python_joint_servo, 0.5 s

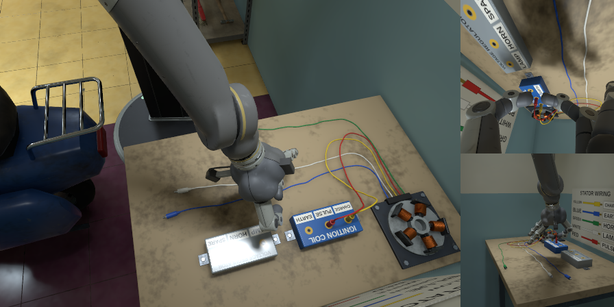R joints 1 60 32 96 -29 12 -135, 640 345 99, 21 44 -88, -97 22 -12, 13, tips 0 -20 158, 30 125 157, 0 17 160, -30 125 157. Torso joints 882. Camera 824 208 674, -47 6 -88, 5 100 4
arm.servo_j([0.011, 1.050, 0.557, 1.668, -0.511, 0.216, -2.353])
arm.gripper.move(0.013)
arm.move_thumb(0.000, -0.020, 0.158)
arm.move_index(0.030, 0.125, 0.157)
arm.move_middle(0.000, 0.017, 0.160)
arm.move_ring(-0.030, 0.125, 0.157)
torso.move(0.882)

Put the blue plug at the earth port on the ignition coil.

arm.servo_j([-0.231, 0.984, 0.319, 1.527, -0.685, 0.747, -2.577])
arm.move_index(0.030, 0.124, 0.157)
